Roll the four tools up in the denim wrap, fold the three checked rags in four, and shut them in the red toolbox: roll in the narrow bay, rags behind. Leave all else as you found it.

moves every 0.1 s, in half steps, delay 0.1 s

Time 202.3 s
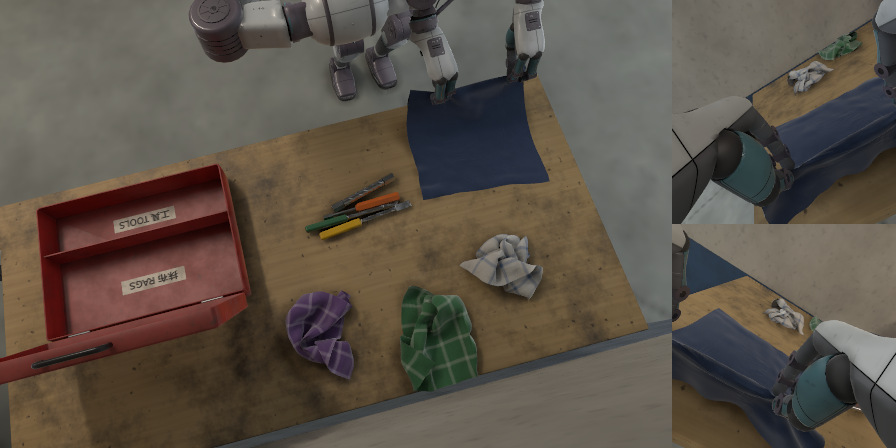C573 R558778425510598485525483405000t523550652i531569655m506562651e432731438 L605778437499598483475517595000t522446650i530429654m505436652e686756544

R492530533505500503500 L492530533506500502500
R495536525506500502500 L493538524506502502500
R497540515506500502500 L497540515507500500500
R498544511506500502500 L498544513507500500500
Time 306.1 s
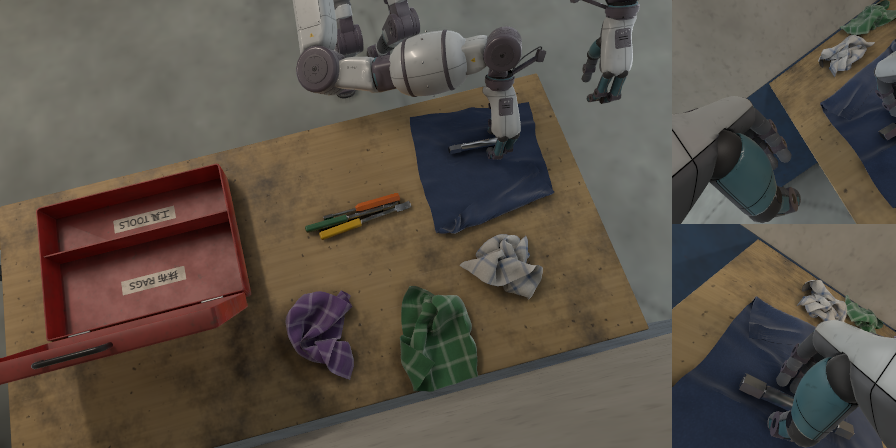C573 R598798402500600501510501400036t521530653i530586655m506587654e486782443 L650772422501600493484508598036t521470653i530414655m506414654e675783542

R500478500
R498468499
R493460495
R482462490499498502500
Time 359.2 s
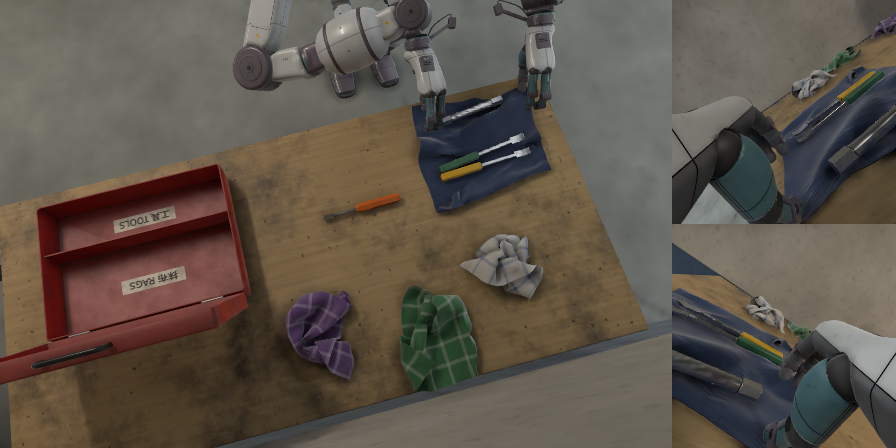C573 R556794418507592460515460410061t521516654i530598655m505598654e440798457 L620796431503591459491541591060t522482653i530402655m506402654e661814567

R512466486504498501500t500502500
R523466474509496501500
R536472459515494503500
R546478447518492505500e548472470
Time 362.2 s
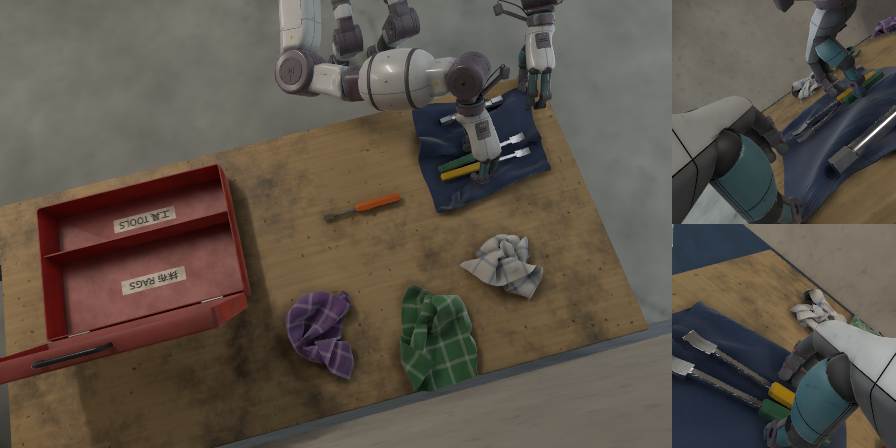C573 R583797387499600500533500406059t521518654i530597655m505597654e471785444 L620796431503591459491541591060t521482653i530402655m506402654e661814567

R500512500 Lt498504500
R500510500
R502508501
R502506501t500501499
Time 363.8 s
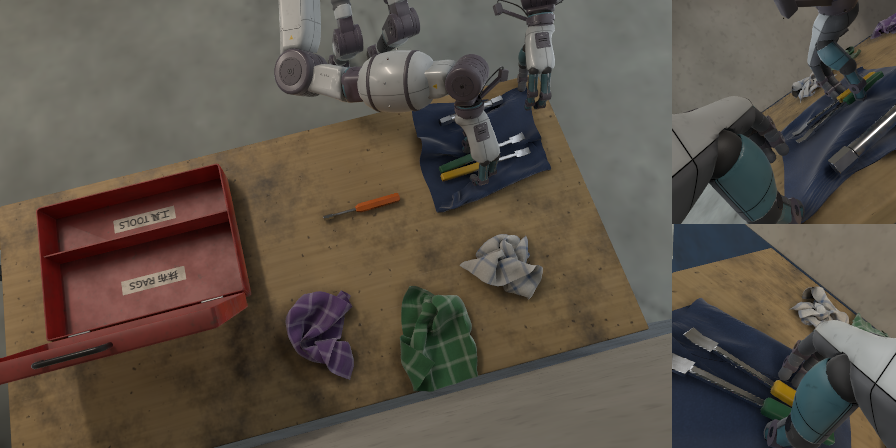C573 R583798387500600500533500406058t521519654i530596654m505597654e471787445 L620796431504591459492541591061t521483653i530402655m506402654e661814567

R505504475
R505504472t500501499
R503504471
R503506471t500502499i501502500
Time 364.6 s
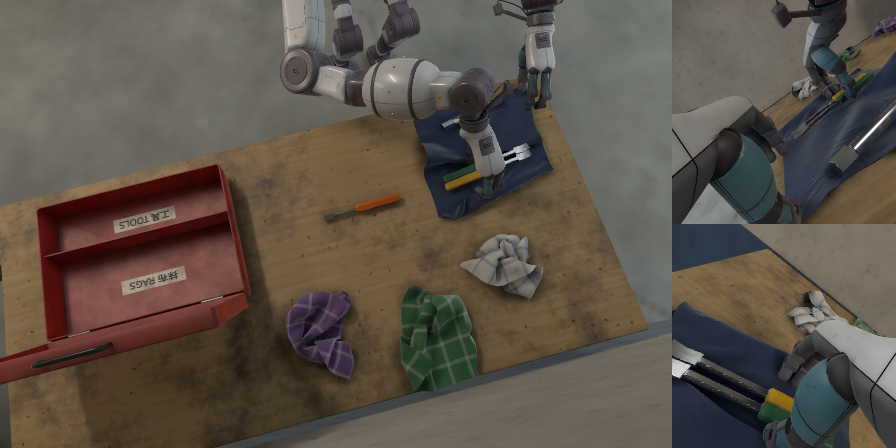C573 R585799378500600500533500406059t522517653i530596654m505597654e475784444 L620796431504591459492541591060t521482653i530402655m506402654e661814567

Rt500503500i500504501
hold
R499506497
Ri500503500 Lt499501500
Rt499501500
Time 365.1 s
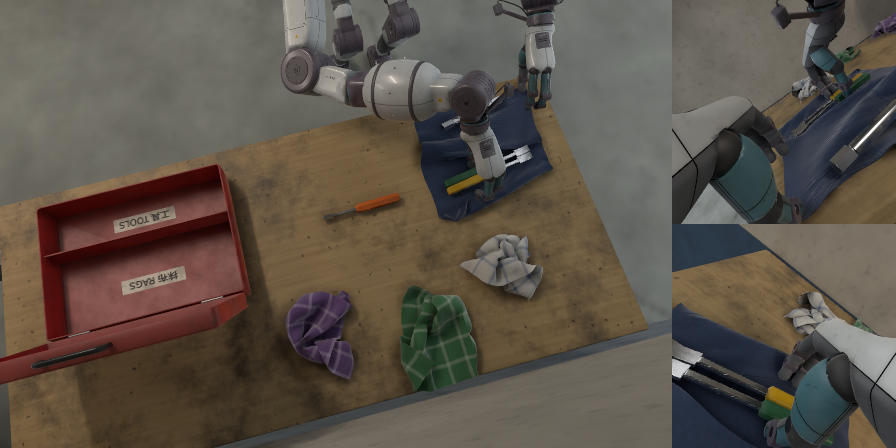C573 R586798376500600500533499406057t522520653i530597655m505597654e476784444 L620796431504591459492541591060t521482653i530402655m506402654e661814567

hold
R499504497502498501500i500503500
R500502500502494501500
R502500501502490501500t500500501
R501498503502490501500t500499500
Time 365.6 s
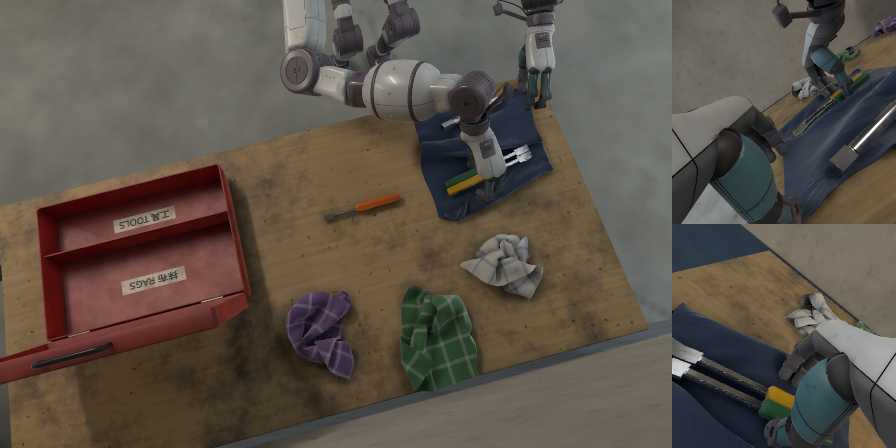C573 R586798376500600500536500407057t521520653i530598655m505597654e475784444 L620796431504591459492541591060t521482653i530402655m506402654e661814567

R501498503502492501500
hold
Ri500498500
hold
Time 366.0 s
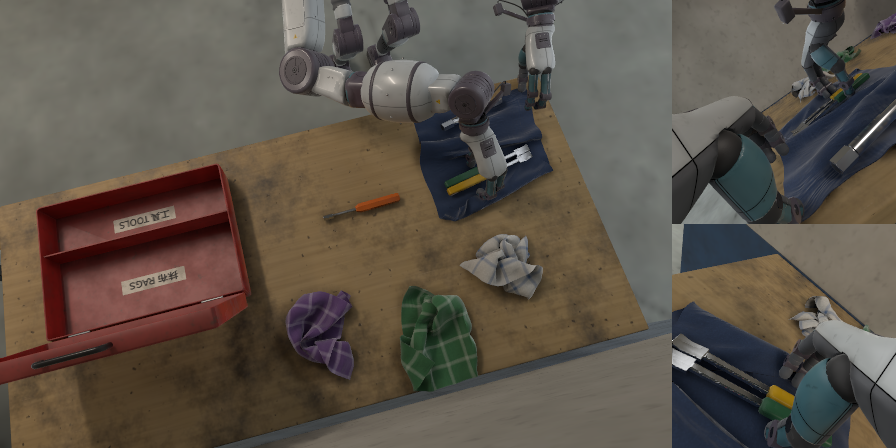C573 R586798377499600500540501408058t521519653i530599655m505597654e475783443 L620796431504591459492541591060t521482653i530402655m506402654e661814567

Lt500500501
Rt500503500i500497500m500497500
Rt500505500i500495500m500495500
Ri500495500
Rt500504500i500494500m500495500 Lt500501500
Rt500499500i500494500m500495500
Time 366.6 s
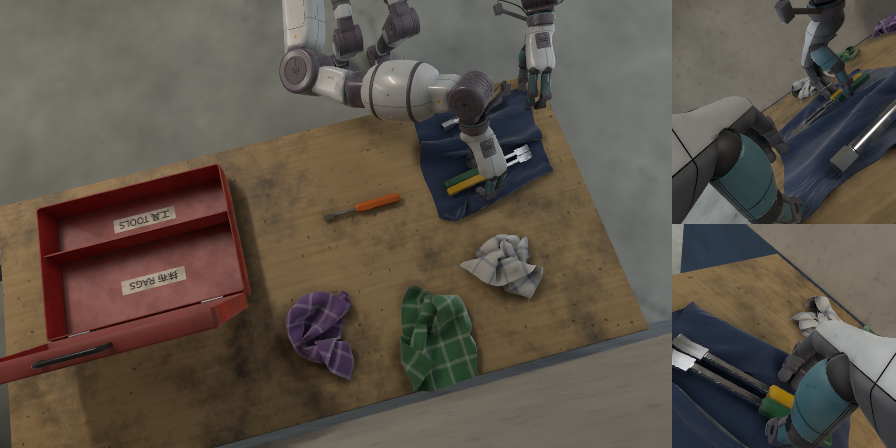C573 R586798377499600500540501408050t521523653i530594655m505593654e475783443 L620796431504591459492541591059t521482654i530402655m506402654e661814567

Ri500494500m500495500 Lt500501499
Ri500494500m500495500
Ri500494500m500495500 Lt500502499
Ri500494500m500495500
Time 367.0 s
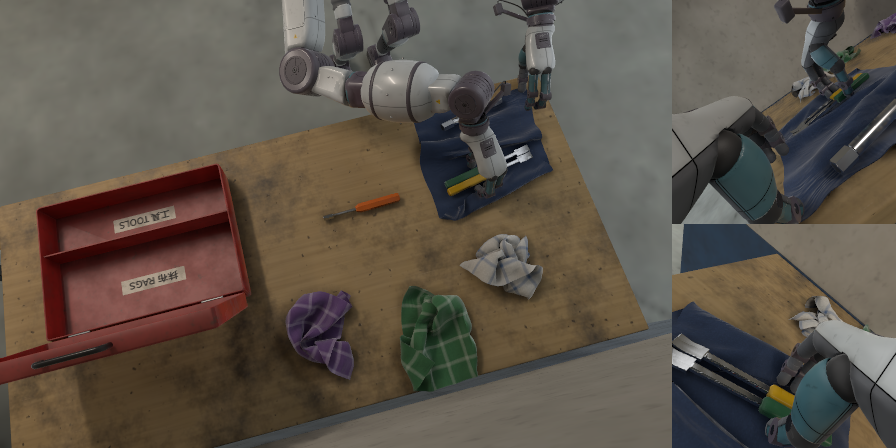C573 R586798377499600500540501408045t521522653i530587655m506587654e475783443 L620796431504591459492541591060t521482653i530402655m506402654e661814567

Ri500494500m500495500
Ri500494500m500495500
Ri500494500m500495500
Rt501503500i500498499m500499500 Lt500501501
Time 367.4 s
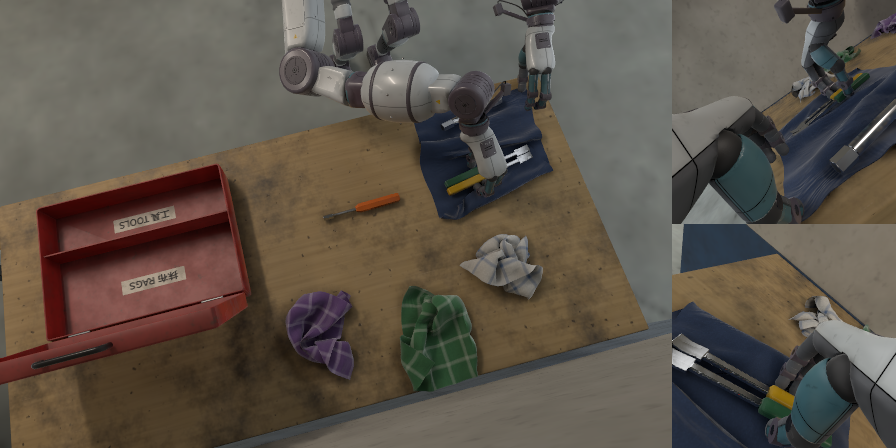C573 R586798377499600500540501408039t521522653i530580655m506581655e475783443 L620796431504591459492541591060t521482653i530402655m506402654e661814567

Rt501512499i500494498m500498499
Rt502523497i500487496m501494498
Rt503532492i500480493m501490496
Rt503534491i499479492m501489496
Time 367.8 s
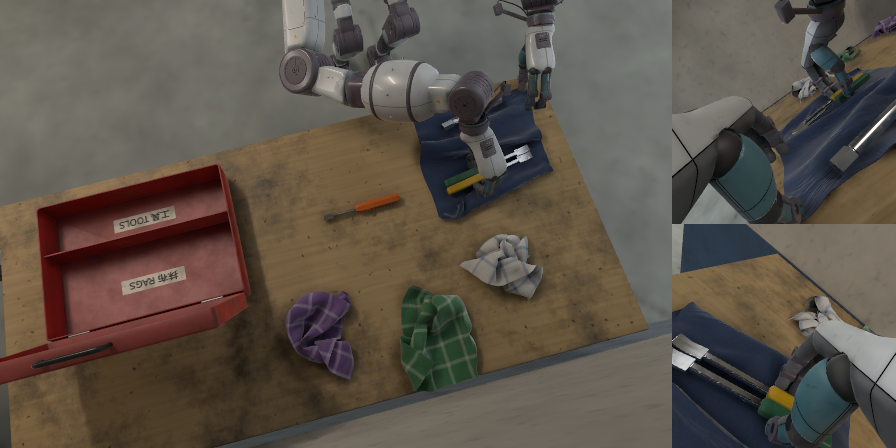C573 R586798377499600501540501408035t521524653i530578655m506580655e475783443 L620796431504591459492541591060t521482653i530402655m506402654e661814567

Rt503534491i499478492m500489496
hold
Rt503534491m500488496
Ri499477492 Lt500502500
hold
Rt503535491
Rm501488496
hold
Ri500477492
Rm500487495
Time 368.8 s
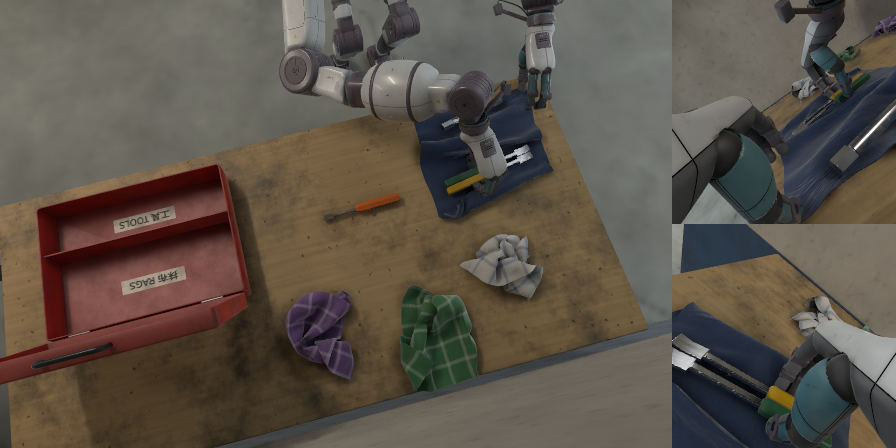C573 R586798377499600500540501408034t521524653i530578655m506579655e475783443 L620796431504591459492541591060t521482653i530402655m506402654e661814567

hold
Rt503536490
Ri498477491
hold
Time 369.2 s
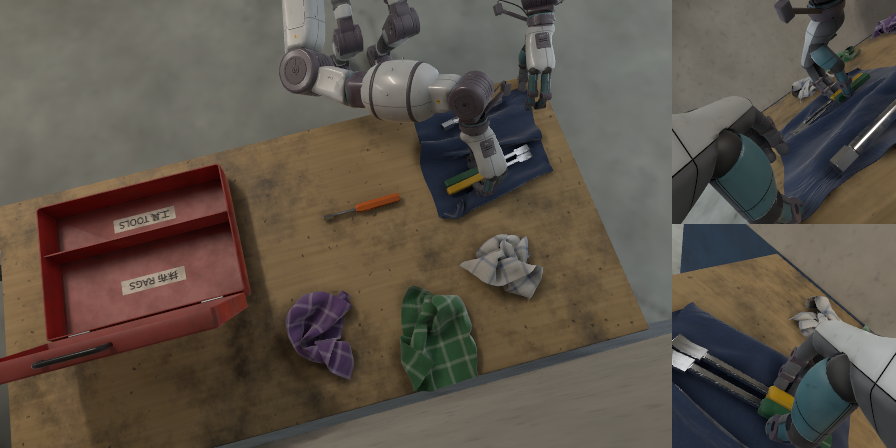C573 R586798377499600500540501408033t521524653i531578655m505579655e475783443 L620796431504591459492541591060t521482653i530402655m506402654e661814567

hold
Lt500503499
hold
Ri500476492
hold
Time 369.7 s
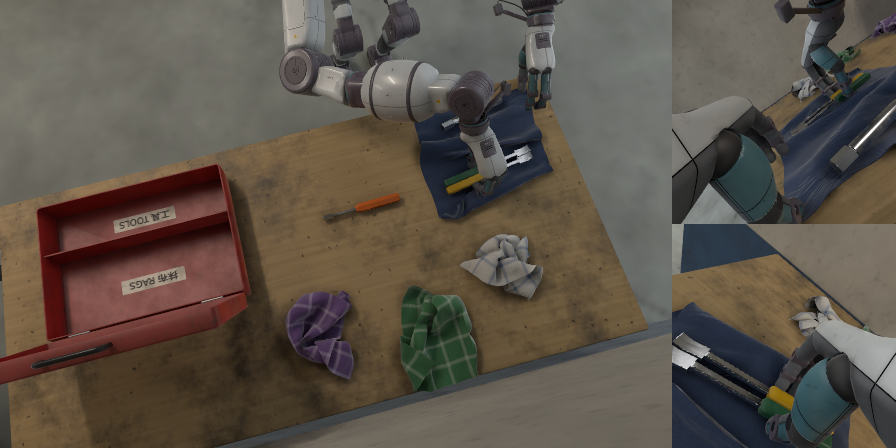C573 R586798377499600500540501408033t521524653i529578655m505578655e475783443 L620796431504591459492541591061t521483653i530402655m506402654e661814567

Lt501501501
hold
Rt503537490m501487495 Lt500501501
hold
Lt500501500
Ri500476491
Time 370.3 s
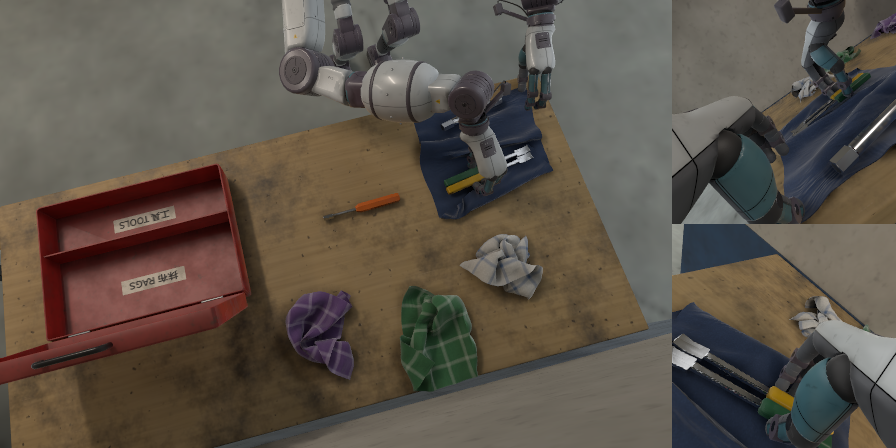C573 R586798377500600500540501408033t521524654i529577655m505578655e475783443 L620796431504591459492541591060t521483653i530402655m506402654e661814567

hold
hold
hold
hold
hold
hold
hold
Lt500501500
Lt500500501
hold
hold
Lt500501500
R501502498 Lt500501499
hold
R501504498
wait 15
Lt500500501
hold
hold
hold
Lt500501500
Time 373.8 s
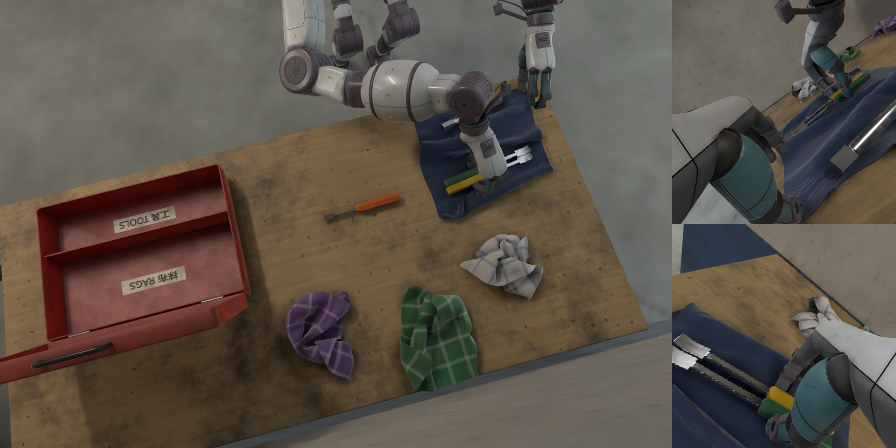C573 R586798377500600500540501408033t521524654i528577655m505578655e475783443 L620796431504591459492541591060t521482653i530402655m506402654e661814567

hold
hold
Lt500501499
hold
hold
hold
hold
hold
hold
hold
hold
hold
Lt499501501
hold
hold
hold
hold
Lt500501500
hold
hold
hold
Lt500502499
hold
hold
hold
Lt500501500
hold
hold
hold
Lt500501501
hold
hold
Lt500501500
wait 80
Lt500502499
hold
hold
Lt500501500
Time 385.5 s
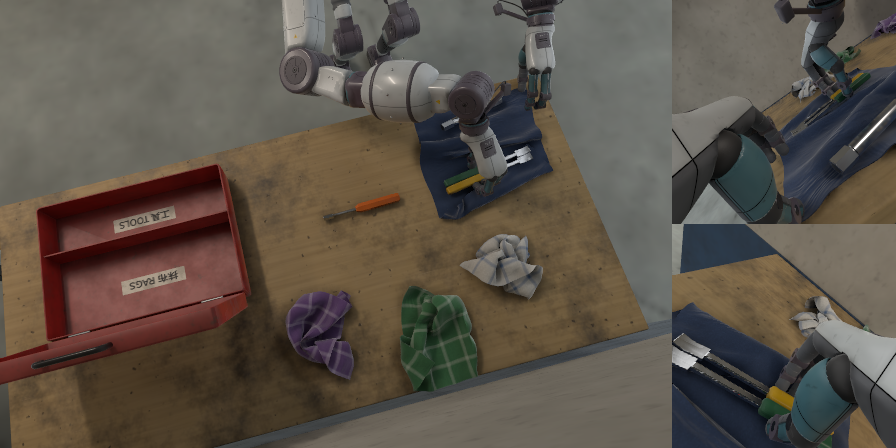C573 R586798377500600500540501408033t521524654i528577655m505578655e475783443 L620796431504591459492541591061t521483652i530402655m506402654e661814567

hold
Lt500500501
hold
hold
hold
hold
hold
hold
hold
Lt500500501
Lt500499500
Lt500499500
Lt500500499
Lt500501500
hold
hold
hold
Lt500502500
hold
hold
hold
hold
hold
hold
hold
Lt500502500
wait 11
R500500500
R500496500
R501490498
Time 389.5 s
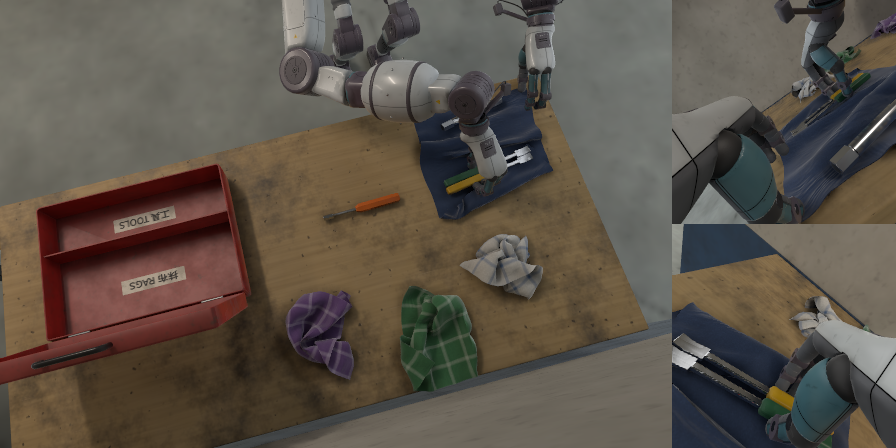C573 R586798377500600500540501408033t521524654i528577655m505578655e475783443 L620796431504591459492541591060t521482653i530402655m506402654e661814567

R503480499
R502472501
R499470504500502500500e498482492
R496472509498504499500
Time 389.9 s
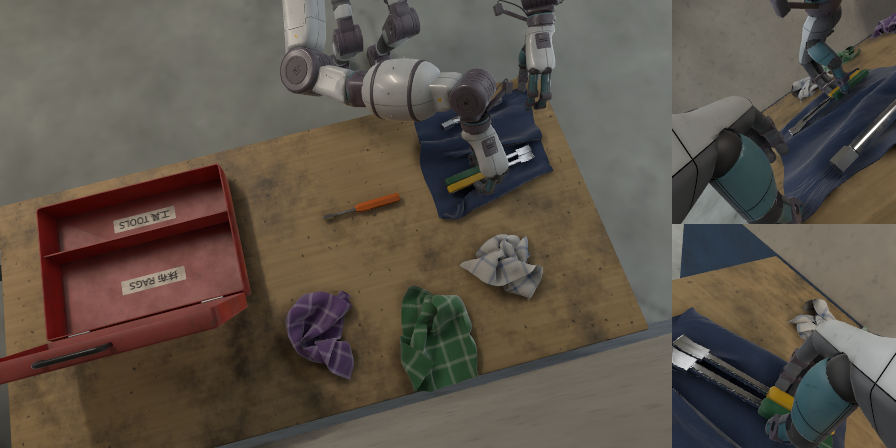C573 R586795377499600501540501408033t521524654i528578655m505578655e476782443 L620796431504591459492541591060t522482653i530402655m506402654e661814567

R495472518498508499500
R494478530500514500500
R492480536500518500500
R492486543500518500500 Lt499502500
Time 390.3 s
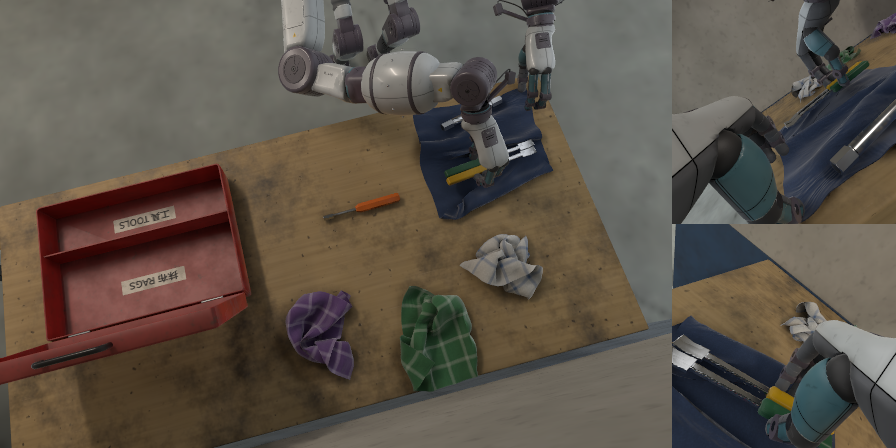C573 R585790380500600500535500406033t521524654i528578655m505578655e475780442 L620796431504591459492541591060t521482653i530402655m506402654e661814567

R489490544500518500500
R493496541502516501500
R495500535502512501500
R496502527502508501500
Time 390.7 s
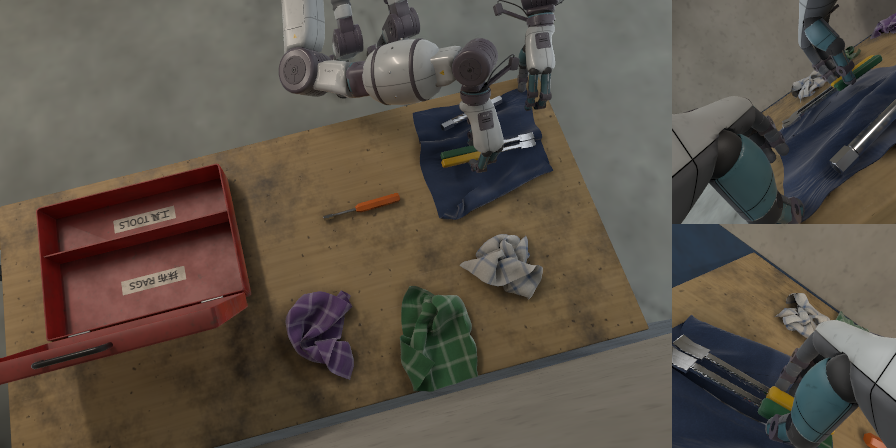C573 R583788389501600500523499403033t521524654i528578655m505578655e475783443 L620796431504591459492541591060t521482653i530402655m506402654e661814567

R496502517500506500500
hold
R501498503 Lt500501500
hold
